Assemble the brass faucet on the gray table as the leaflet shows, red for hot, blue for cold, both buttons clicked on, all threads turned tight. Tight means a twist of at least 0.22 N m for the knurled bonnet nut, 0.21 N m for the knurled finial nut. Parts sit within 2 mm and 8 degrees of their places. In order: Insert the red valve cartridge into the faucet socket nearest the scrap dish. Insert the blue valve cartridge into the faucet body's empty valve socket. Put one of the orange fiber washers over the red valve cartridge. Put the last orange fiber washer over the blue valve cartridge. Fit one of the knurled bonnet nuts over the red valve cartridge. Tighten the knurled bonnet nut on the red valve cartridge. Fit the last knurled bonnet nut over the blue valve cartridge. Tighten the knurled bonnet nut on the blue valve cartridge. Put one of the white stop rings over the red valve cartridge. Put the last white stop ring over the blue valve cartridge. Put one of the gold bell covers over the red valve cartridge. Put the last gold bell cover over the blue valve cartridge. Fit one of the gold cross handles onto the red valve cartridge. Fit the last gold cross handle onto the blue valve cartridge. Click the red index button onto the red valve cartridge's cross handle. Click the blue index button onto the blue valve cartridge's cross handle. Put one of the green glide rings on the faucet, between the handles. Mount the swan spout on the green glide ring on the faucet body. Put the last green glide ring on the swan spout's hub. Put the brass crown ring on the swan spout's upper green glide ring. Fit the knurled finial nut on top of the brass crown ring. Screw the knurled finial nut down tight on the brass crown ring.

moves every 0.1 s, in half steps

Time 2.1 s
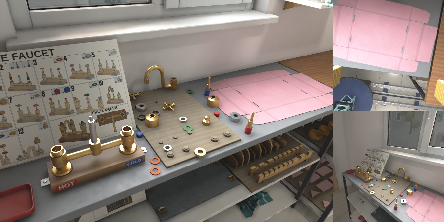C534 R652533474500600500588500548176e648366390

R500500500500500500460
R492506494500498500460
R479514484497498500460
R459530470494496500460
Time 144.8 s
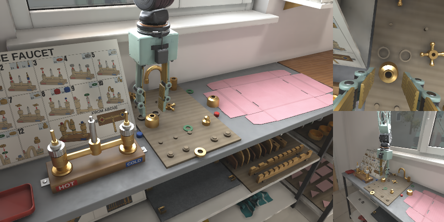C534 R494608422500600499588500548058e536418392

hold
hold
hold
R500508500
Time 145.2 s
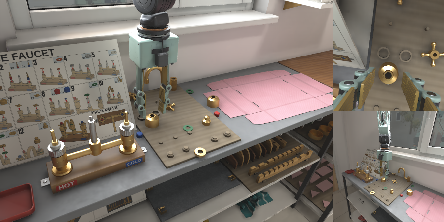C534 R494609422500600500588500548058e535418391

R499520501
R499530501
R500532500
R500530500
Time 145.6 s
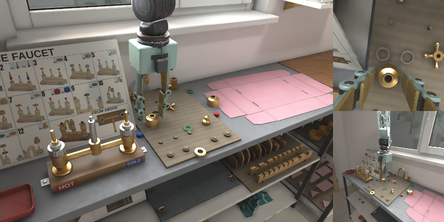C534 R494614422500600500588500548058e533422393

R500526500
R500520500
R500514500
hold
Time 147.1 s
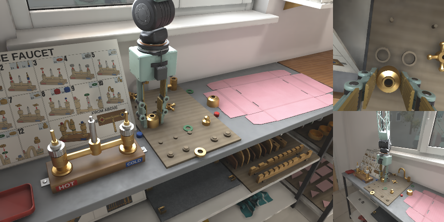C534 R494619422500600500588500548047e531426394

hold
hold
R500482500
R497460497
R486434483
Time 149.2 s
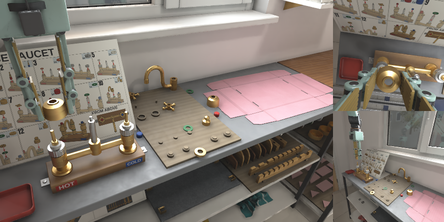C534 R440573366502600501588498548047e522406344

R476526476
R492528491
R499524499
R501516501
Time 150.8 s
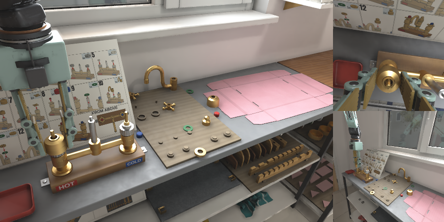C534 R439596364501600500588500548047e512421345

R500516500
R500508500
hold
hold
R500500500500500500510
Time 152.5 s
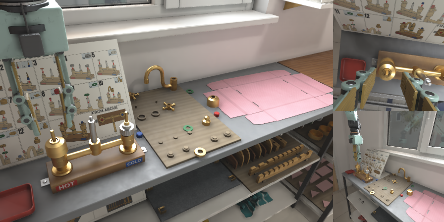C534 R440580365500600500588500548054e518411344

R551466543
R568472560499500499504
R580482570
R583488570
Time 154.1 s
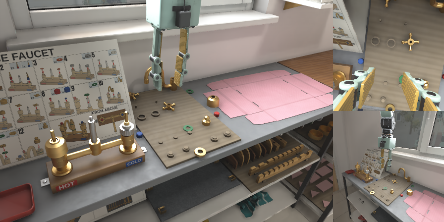C534 R508582423499600498588501548058e553396385

R582530568
R582530568
R582532568504500499500
R582534568
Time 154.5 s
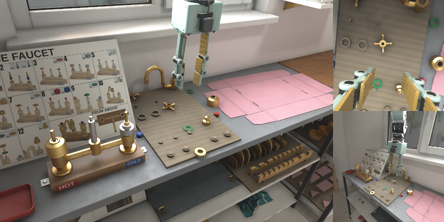C534 R525589437499600499588501548058e561399398

R580538567
R580540567
R577542567
R575544564
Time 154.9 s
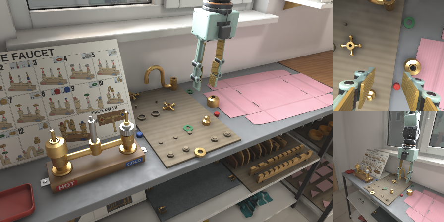C534 R541598452499600499588501548058e570405412

R568544557
R555542547
R537538531
R520534517
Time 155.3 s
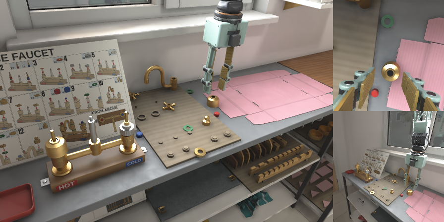C534 R552606460499600499588501548058e576412422

R507530507
R501526504
R500516500
hold
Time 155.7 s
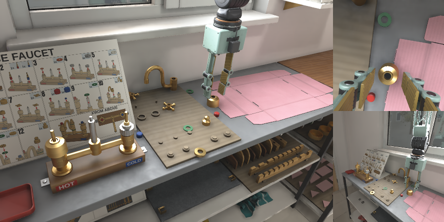C534 R552611461500600500588500548058e574416425

hold
hold
R499506499500500497500
R499510499501500493500
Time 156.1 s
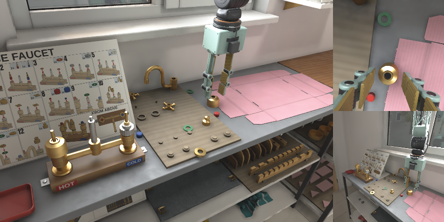C534 R552611461501600500588499548058e574416425

R496516499504500490500
R496516499506500489500
R497518500504500490500
R500520500503500492500
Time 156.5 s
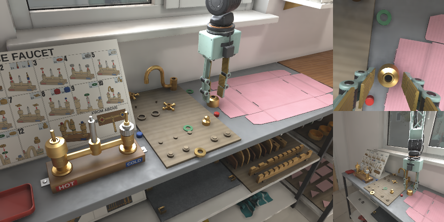C534 R552615461508600503587492548058e569419424

R501524499503500494500
R501526499
R501520501
R501514501
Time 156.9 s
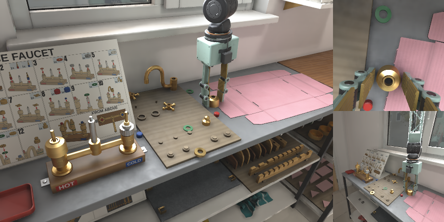C534 R552620461510599503587490548058e566424425

hold
hold
R500500500
R500500500500500500485
hold
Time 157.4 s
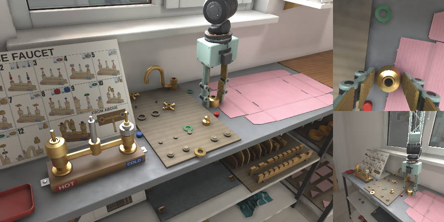C534 R552620460510599504587490548058e565424426

hold
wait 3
R500502500500500500494
hold
hold
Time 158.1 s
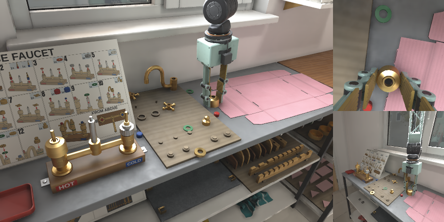C534 R552620460510599504587490548047e566424426

R500486500
R496472496
R485462484
R469462472
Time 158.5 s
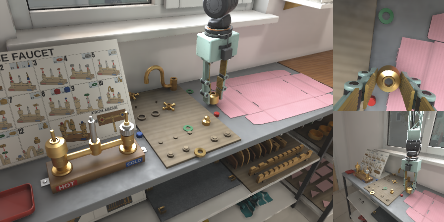C534 R550615459509600504587490548047e566420423

R451456453
R435450437499500501500
R427450429497500503500
R428452425
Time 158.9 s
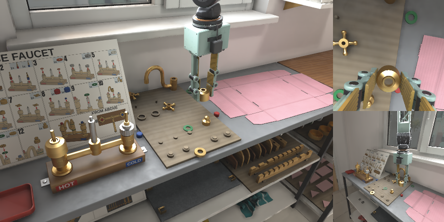C534 R536604445509600505587490548047e559412410

R425454425496500504500
R424454423494500506500
R424454423
R424456423494500506500
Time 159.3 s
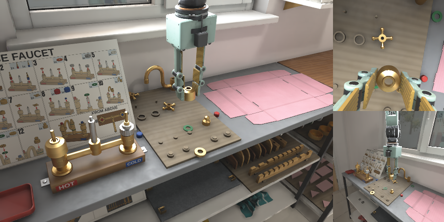C534 R521595429506600504587493548047e553404395

R424454423
R424456423494500506500
R423458422
R421460423494500506500
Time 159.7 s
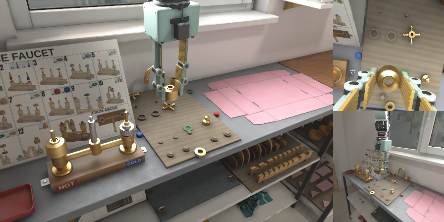C534 R505586413504600503587495548047e548397381

R421460423
R421458423494500506500
R423462422
R423466425496500504500
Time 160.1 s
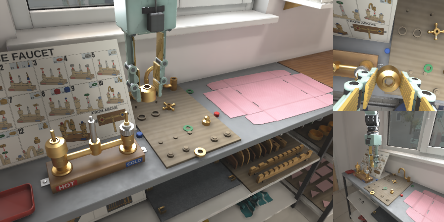C534 R489577397502600501588497548047e544393367

R431474433
R445484445
R462500464
R479512479
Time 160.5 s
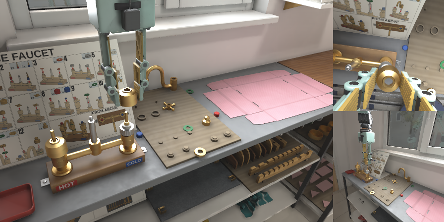C534 R479575386502600501588498548047e539393358

R490522493499500504500
R499524499499500504500
R500516500
hold
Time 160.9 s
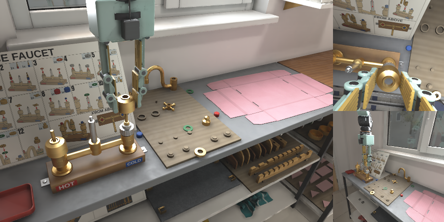C534 R478579386500600500588500548047e537396359

hold
hold
R499516501
R500530500
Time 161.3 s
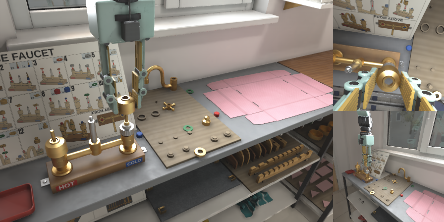C534 R478581386500600500588500548047e537396359

R499544501
R500544500
R500548500
R500548500
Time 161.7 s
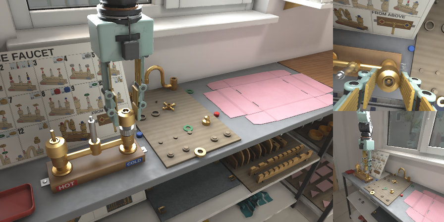C534 R478591386500600500588500548047e531403362

R501542499
R500532500
R500522500
R501516501
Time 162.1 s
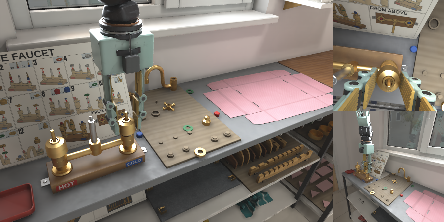C534 R478597386500600500588500548047e528408363

hold
R500502500
hold
hold
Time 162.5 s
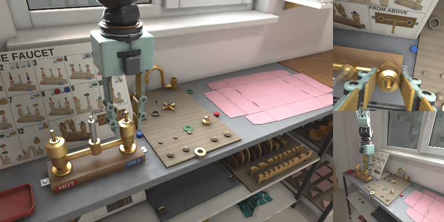C534 R478598386500600500588500548047e527408364

R500500500500500500510
R500500500500500500507
hold
hold
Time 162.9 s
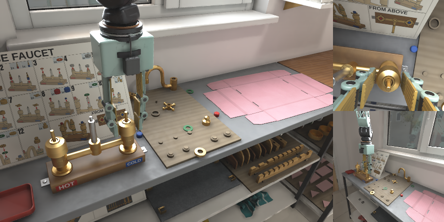C534 R478598386500600500588500548054e527408364

R500498500
R500484500
R500466500
R500452500
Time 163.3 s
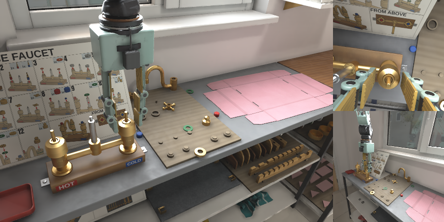C534 R478593386500600500588500548054e529406363

R500448500
R500446500
R501446501
R507454513
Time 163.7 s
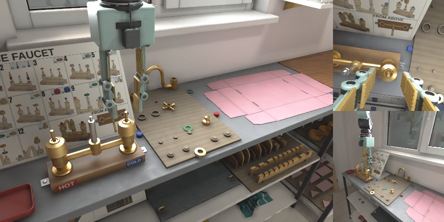C534 R478582386499600500588500548054e535398360

R515466530499500499510
R528486557499498499500
R538502578499494499500
R546518592500494500500
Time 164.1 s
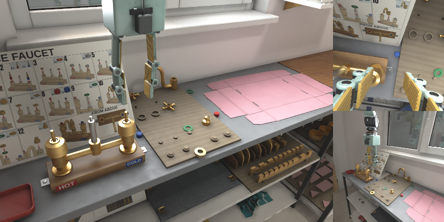C534 R484579399500600499586500550064e541396366

R549528595500494500500
R549534595501492499500
R548538596503492500500
R546542595503492500500
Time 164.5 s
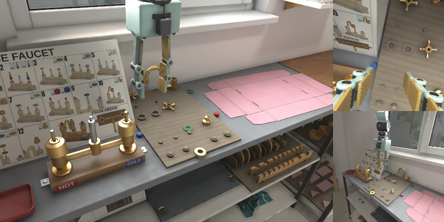C534 R495587419500600499583501555064e544401382

R548544594503492500500
R546548592504492499500
R545548588504494499500
R541548578503494500500
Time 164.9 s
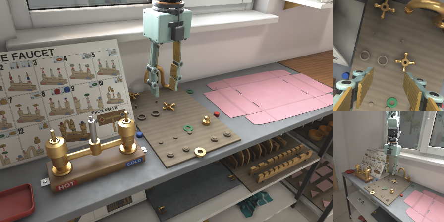C534 R504597438500600498580501560064e548409397

R535550569
R525546548
R513540527
R503532508
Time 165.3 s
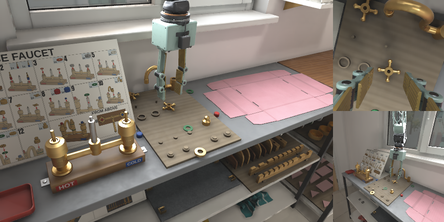C534 R509606447500600498580501560064e550418407

R499526501
R499516499
hold
hold
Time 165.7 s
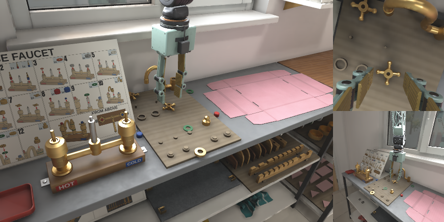C534 R508609447500600499580500560064e548420408

hold
R500508500501498499500
R500518500
R499530499
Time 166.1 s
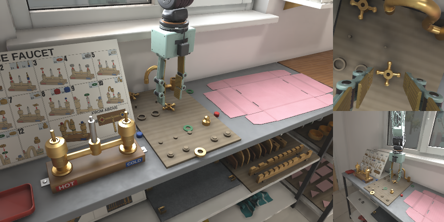C534 R508611447501600500579500561064e547421408

R500532500
R500530500
R500526500
R500520500
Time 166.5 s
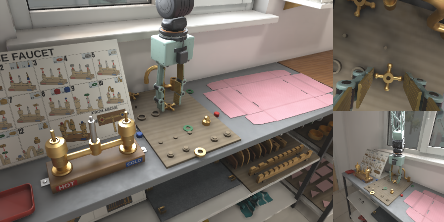C534 R508617447501600500579500561064e545426410

R500512500501498501500
R500506500
hold
hold
R500500500500500500488
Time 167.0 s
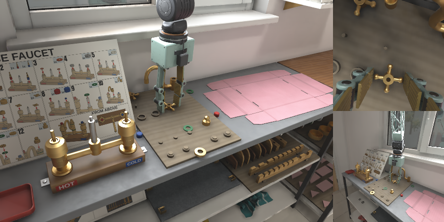C534 R508618447500600500579500562064e544427411

hold
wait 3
R500502500500500500492
hold
hold
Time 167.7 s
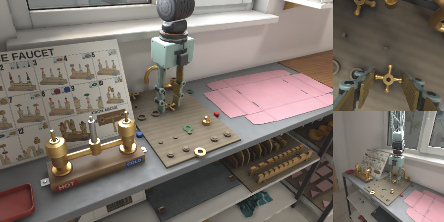C534 R508618447500600500579500562058e544427411

R500486500
R499470499
R493460490
R483462480
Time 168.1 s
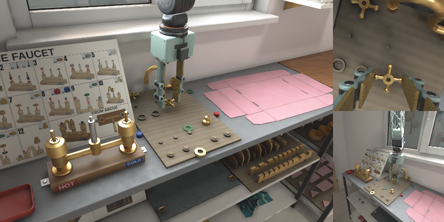C534 R507613446500600501579500562058e546423408

R468460462499502499500
R452452443
R440448430499502499500
R435450426499504499500
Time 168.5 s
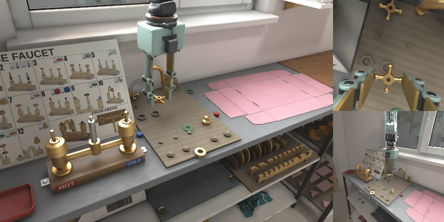C534 R497603434500600501580499560058e542416398

R435450423497504500500
R435450423499506501500
R434452422499506501500
R434454422497504500500
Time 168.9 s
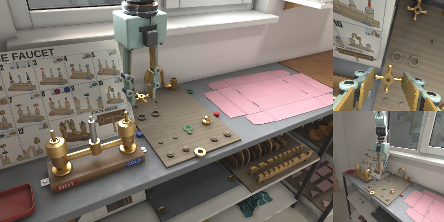C534 R483592417500600502582499557058e537409383

R431454422497504500500
R431454422497506500500
R432456420497506500500
R434460422496504501500
